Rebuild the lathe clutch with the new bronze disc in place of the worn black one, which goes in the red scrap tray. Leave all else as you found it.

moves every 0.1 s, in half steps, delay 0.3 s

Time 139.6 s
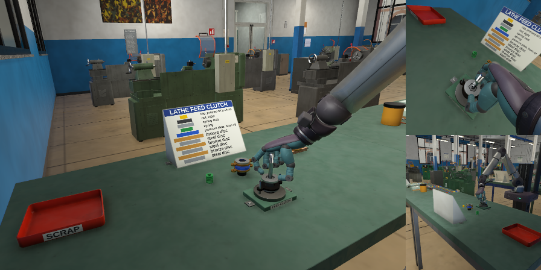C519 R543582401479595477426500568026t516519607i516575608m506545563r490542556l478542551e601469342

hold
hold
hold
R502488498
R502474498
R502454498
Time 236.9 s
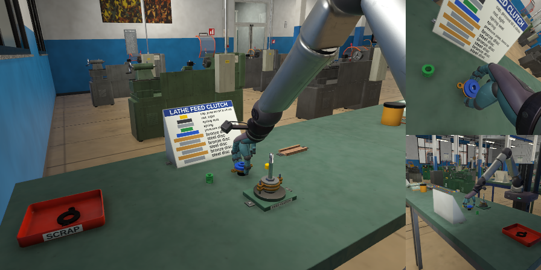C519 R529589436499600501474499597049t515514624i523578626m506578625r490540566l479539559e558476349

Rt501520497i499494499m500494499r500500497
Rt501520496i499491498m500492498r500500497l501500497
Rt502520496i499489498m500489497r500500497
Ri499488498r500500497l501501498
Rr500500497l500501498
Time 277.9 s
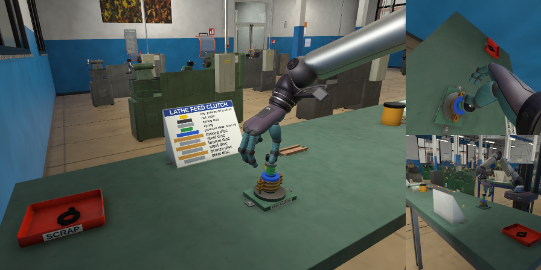C519 R534565396501600500405500468032t522522624i524569625m506570625r490543556l478542551e612478348

R544502517t493494501
R548502499t496491501
R542502479t500488502
R531502463t504488502
R511500452t508492501
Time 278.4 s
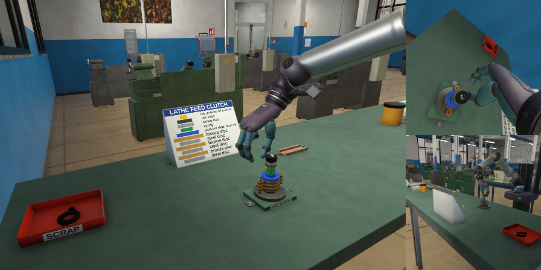C519 R535565403500600500405500468022t512532622i524569625m506570625r490543556l478542551e612481352

R491500454t510498501
R471498465t508503500
R460500479t505507500
R458500499t502509499
R464500517t498510499
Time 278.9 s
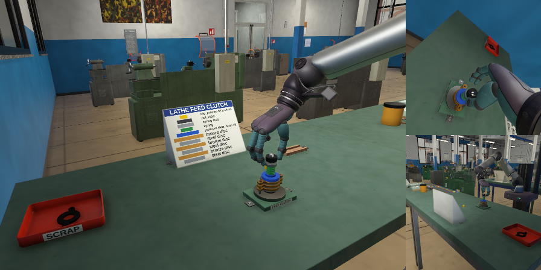C519 R540566397500600500405500468041t513514624i524569625m506570625r490543556l478542551e615478347

R477500534t495509499
R493500542t493506499
R513500542t492501500
R531502535t492497500
R544502517t494494501
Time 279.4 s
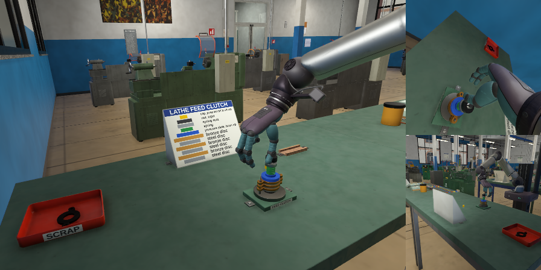C519 R533566397500600500405500468029t522526623i524569625m506570625r490543556l478542551e612478350

R548502497t496491502
R542502479t500488502
R529502463t504489502
R511500454t508493502
R491500454t510498501
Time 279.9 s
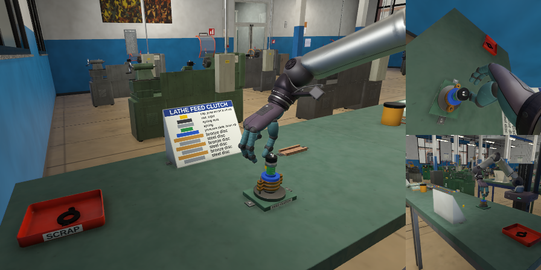C519 R537566403500600500405500468024t509531622i524569625m506570625r490543556l478542551e613481351

R471500465t509504500
R460500479t507508500
R456500499t503510499
R462500517t499511499
R477500534t496510499
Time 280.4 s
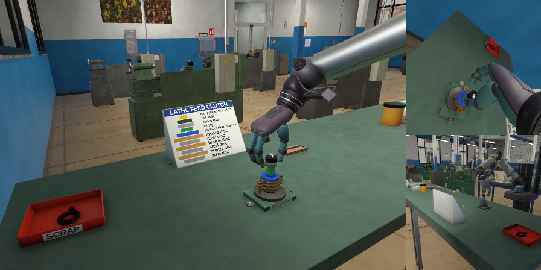C519 R539566396500600500405500468041t516513625i524569625m506570625r490543556l478542551e615478347

R493500544t493506499
R515500540t492501499
R531500533t492497500
R544502515t494493501
R548502497t496490502
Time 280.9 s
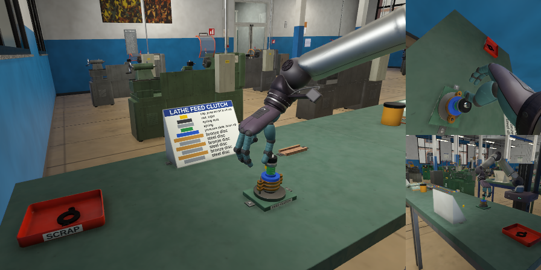C519 R532566399500600500405500468025t521529623i524569625m506570625r490543556l478542551e611479351

R543502477t500488502
R531502461t504488502
R509500452t508492502
R489500452t511498501
R467500459t509504501
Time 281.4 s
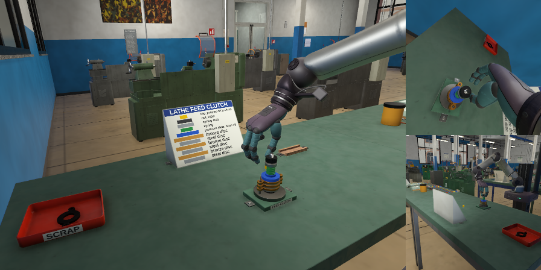C519 R539566402500600500405500468029t506526622i524569625m506570625r490543556l478542551e614480351

R453500471t506507500
R448500495t502508500
R452498521t500507499
R473498545t498504499i500501500r500499502l500499501
R495498558t497501500m500501501r500497503l500499503
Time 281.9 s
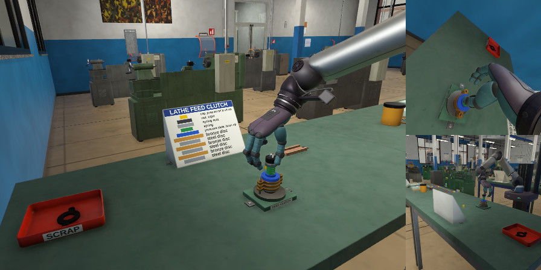C519 R537567394500600500405500468037t518518625i524569625m506570625r490543556l478542551e614477347

R523500555t497499501i500502501r500498506l500499503
R545500541t498498500m501501500r500499504l501498506
R560498515t499499500
R562498493r500500502l501499504
R549496477r500500502
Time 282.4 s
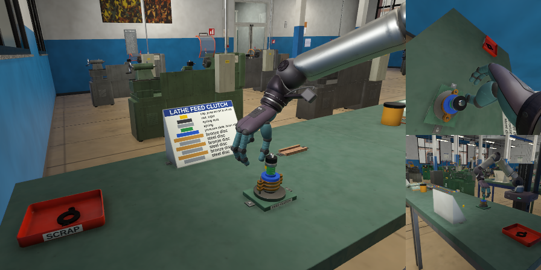C519 R532567402500600500405500468032t516523624i524571625m506571625r490540559l478541554e610481353

R533496473r500500502
R516496480r500500502
Rr500500502
Rr500500502
Rt500505500i500493500m500496501
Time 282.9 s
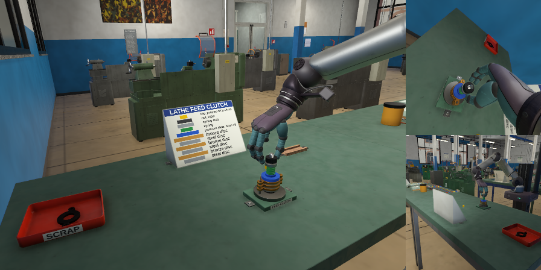C519 R542566402500600500405500468034t515522624i524572626m507571625r490540564l479539559e615480350

hold
Rt500505500m500495500
Rt500504499i499496499m500497499
Rt501513497i499492498m499494498r500500498l500501498
Rt502520494i498489496m499491496r500500497l501500497
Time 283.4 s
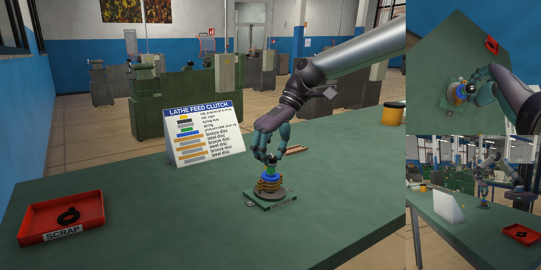C519 R543566401500600500405500468027t515526624i524567626m507568626r490540566l479539559e616480349

Rt502518495m500492497r500500497l501500497
Rr500500497l501500498
Ri499490497r500500497l500500498
Rt501517495i499490498r500500497l500500498
Rr500500497l500500498
Rt501515496i498491498m499494498r500501497l500501498
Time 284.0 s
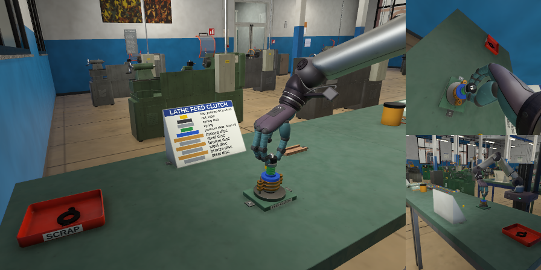C519 R543566401500600500405500468022t515528624i524565625m506565625r490540562l479539556e616480349

Rt501514496l500501498
Rt501512497i499493498m500495499r500501498
Rt501511497m500496499l500501499
Rt500505499i500497499m500498499
R500494496t500501500i499500500m500500499r500500501l500500501
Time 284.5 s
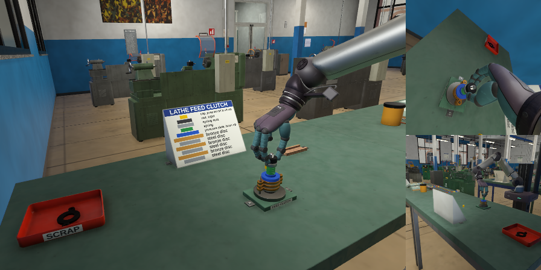C519 R543566401500600500405500468022t515528624i524565626m506565625r490541558l479540552e616480349

R498494492t500498500i499502500m500502500
R494496482t500496500i500504500m500504500
R487500472t500495500i500507500m500506500r500500502l500500501
R479500464i500505500m500504500r500499504l501498503
R469500465r500499504l501498503
R461500473t501501499r500500504l501498503
